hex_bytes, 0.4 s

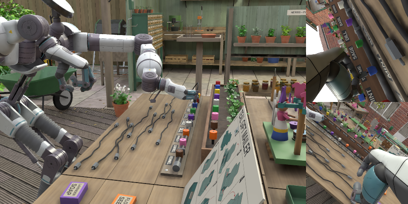R -269 262 1024, 0 100 0, 100 0 -5, 9, tips 24 38 133, 26 80 135, 8 54 93. L 218 405 1500, 89 21 40, -41 1 91, 0, tips 24 -47 134, 28 -66 136, 8 -54 92. Base. Camera 499, 0 28 96, 100 1 0

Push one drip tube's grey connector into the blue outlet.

800800800800800800ECE80080080080080080080080080089C7F8833800800800FFF83E6B672085191B70C8018037AA800800800
